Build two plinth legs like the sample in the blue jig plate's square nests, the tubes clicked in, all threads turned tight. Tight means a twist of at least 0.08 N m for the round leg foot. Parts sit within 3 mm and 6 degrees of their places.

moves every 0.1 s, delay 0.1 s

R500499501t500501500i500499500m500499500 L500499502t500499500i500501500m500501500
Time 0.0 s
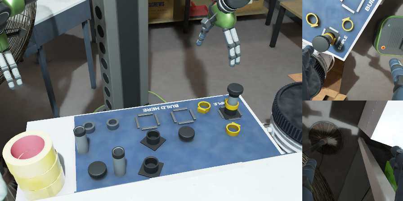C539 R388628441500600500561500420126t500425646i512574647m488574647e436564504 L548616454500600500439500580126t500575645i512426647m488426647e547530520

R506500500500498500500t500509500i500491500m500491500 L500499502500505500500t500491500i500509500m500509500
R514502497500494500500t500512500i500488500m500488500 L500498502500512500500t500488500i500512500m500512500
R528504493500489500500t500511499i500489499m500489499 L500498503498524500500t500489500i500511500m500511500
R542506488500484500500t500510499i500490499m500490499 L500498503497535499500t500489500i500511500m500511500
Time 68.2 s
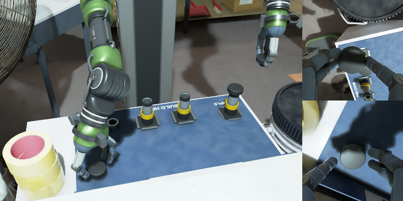C539 R462657373500600500564500577051t500466646i512533647m488533647e458558460 L585618447500600501490501401040t500529645i512472647m488472646e549567542

R500504501t500505500i500495500m500495500
Rt500505500i500495500m500495500
Rt500505500i500495500m500495500
Rt500501500i500498500m500499500
Rt500505499i500497499m500497499
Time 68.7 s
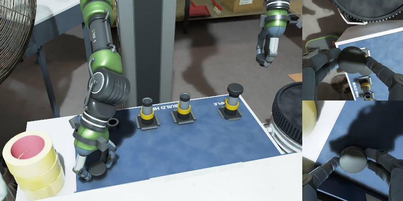C539 R463658373500600500564500577042t500470646i512529647m488529647e458557459 L585618447500600500490501401040t500529645i512472647m488472646e549567542

Rt500509497i500494498m500494498
Rt500512497i500491498m500491498
R500494501t500511497
R500485502m500491498
R504477509500496500500
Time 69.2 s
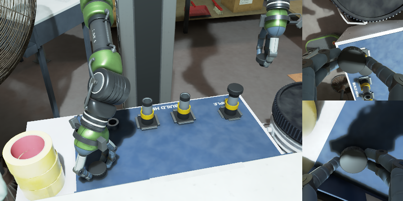C539 R463657373500600500564500577040t500472645i512528647m488529646e458558460 L585618447500600501490501401040t500529645i512472647m488472646e549567542

R512472522500488500500i500491498
R521471536500479500500
R528473547500473500500
R531475552500469500500
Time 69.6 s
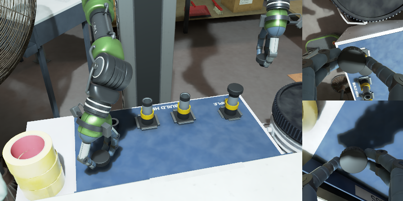C539 R468647382500600500548500588040t500472645i512528647m488529646e455565477 L585618447500600501490501401040t500529645i512472647m488472646e549567542

R532477553500468500500
R532477553500467500500
R532478553500467500500
R532478553500468500500
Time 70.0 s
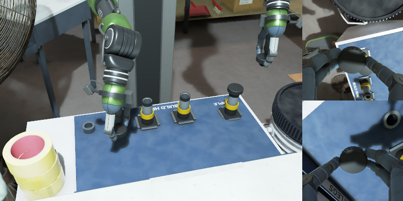C539 R478640398499600500517500599040t500472645i512528647m488529646e451568497 L585618447500600501490501401040t500529645i512472647m488472646e549567542

R532478553500468499500
R532478552501469499500
R531479550501469499500
R526486542501474500500
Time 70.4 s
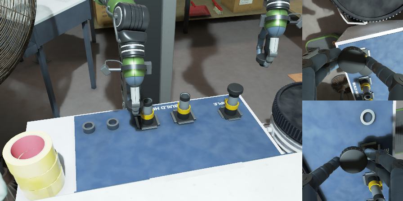C539 R489633416499600499480500598040t500472645i512528647m488529646e444568510 L585618447500600501490501401040t500529645i512472647m488472646e549567542

R518498530500482500500
R510506517500490499500
R504507508
hold
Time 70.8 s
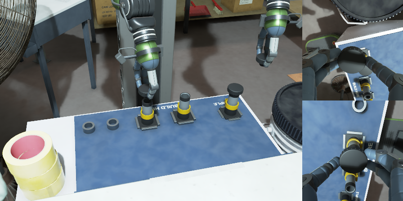C539 R495632425499600499460501592040t500472645i512528647m488529646e441567514 L585618447500600501490501401040t500529645i512472647m488472646e549567542

hold
hold
hold
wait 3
Re501495499 Le500495500
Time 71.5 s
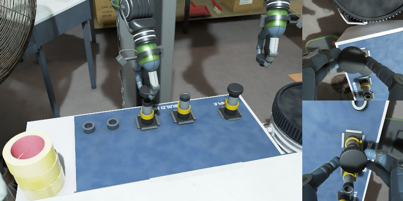C539 R495632425500600500460500592040t500472645i512528647m488529646e441567514 L585618447500600501490501401040t500529645i512472647m488472646e549567542

hold
hold
hold
hold
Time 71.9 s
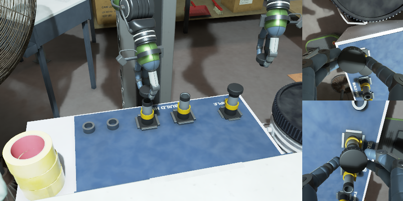C539 R495632425500600500460500592040t500472645i512528647m488529646e441566514 L585618447500600501490501401040t500529645i512472647m488472646e549565542

hold
R500499500 L500499499 B499500500
R501499498 L501499498 B498499500
R503499497 L503499497 B496498500
R504499495 L504499496 B494497500
R505499494 L505499494499500500500 B492497500
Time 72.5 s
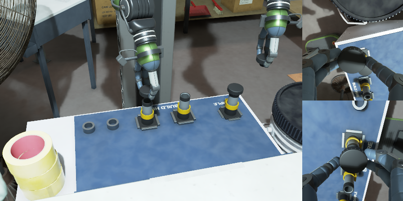C539 R495632425500600500460500592040t500472645i512528647m488529646e441566514 L585618447500600501490501401040t500529645i512472647m488472646e548566542

R506499492 L506499492 B491496500
R507500491 L507499490 B490495500
R508500489 L509499488 B488495500
R509499487 L509500487 B487495500
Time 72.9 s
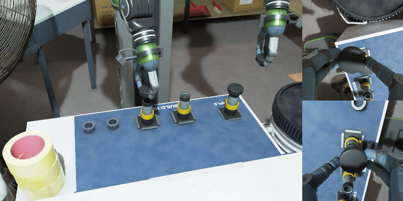C539 R495632426500600500460500592040t500472645i512528647m488529646e440567514 L585618447500600500489500401040t500529645i512472647m488472646e547566542

R510499486 L510499486 B486494499
R511499485 L511499487t500490498i500509497 B486494499
R511500485 L511499485 B485494500
R512499484 L511499485 B485493500
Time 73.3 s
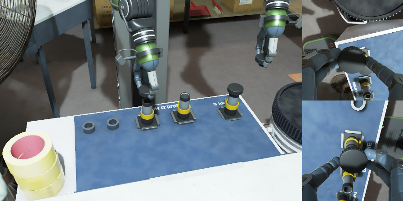C539 R495632426500600500460500592040t500472645i512528647m488529646e440567514 L585618447500600500489500401040t500529645i512473646m488472646e546567542

R512499484 L512499484 B484493500
R512499484 L512499484 B484493500
R511499485 L511499484 B485493500
R512499485 L512499485 B486493500
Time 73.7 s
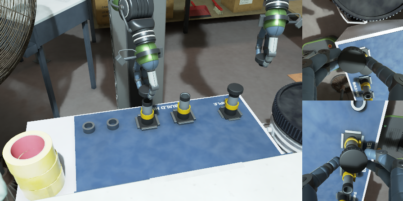C539 R495632426500600500460500592040t500472645i512528647m488529646e440567514 L584618448500600500489500401040t500529645i512473646m488472646e545567541

R511499485 L511499485 B486494500
R511500485 L511499485 B486495500
R510499487 L510499487 B487495499
R509499489 L509499488 B488495499
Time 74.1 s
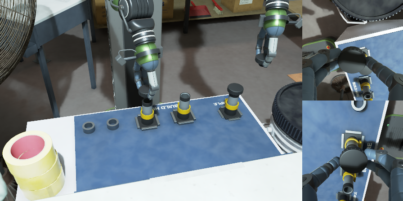C539 R495633426500600500460500592040t500472645i512528647m488529646e440566513 L585618447500600500489500401040t500529645i512473646m488472646e545567541

R508499490 L507499490 B490495500
R506499491 L506499491 B491496500
R505499492 L505499492 B493497500
R504500494 L505499493 B494497500
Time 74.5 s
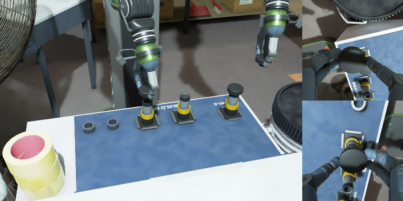C539 R495632426500600500460500592040t500472645i512528647m488529646e440565513 L584618447500600500489500401040t500529645i512473646m488472646e544566540

R504499496 L503499496 B496498500
L502500498
hold
R500500500
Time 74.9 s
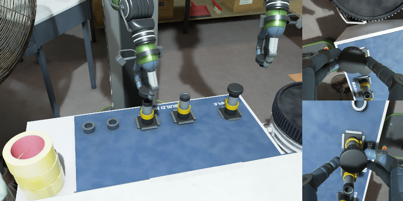C539 R495632425500600500460501592040t500472645i512528647m488529646e440565513 L585618447500600500489500401040t500529645i512473646m488472646e544566540

hold
hold
hold
R499504502
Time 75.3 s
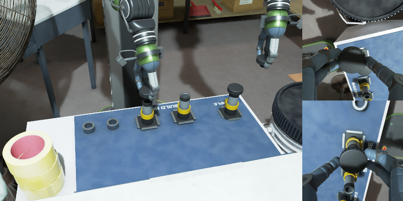C539 R495633425500600500460500592040t500472645i512528647m488529646e440565513 L585618446500600500489500401040t500529645i512473646m488472646e545566540

R499509502
R499512501
R499511500
R499507501
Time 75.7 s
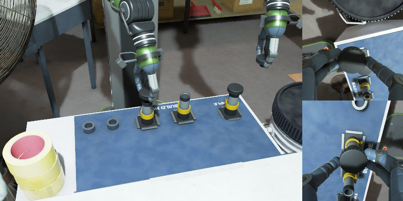C539 R495636425500600500460500592040t500472645i512528647m488529646e440565512 L585618446500600500489500401040t500529645i512473646m488472646e545566540

hold
hold
R499500501500511500500
R499501501500524500500
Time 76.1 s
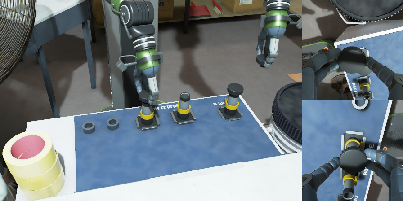C539 R495637425500600500460500592040t500472645i512528647m488528646e440565512 L585618446500600500489500401040t500529645i512473646m488472646e545566540

R499501501500541500500
R499501501500553500500
R499501501500562500500
R499501500500567500500
